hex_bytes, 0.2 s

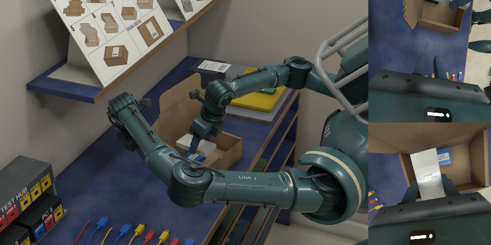R 9 917 1380, -28 94 21, 61 1 79, 57. L -136 870 1258, 22 94 27, 78 0 -62, 21. Base. Camera 1851, -2 52 85, 100 4 0

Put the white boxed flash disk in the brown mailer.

79F7929CA8008008007FD800800800800800800CE1800800800
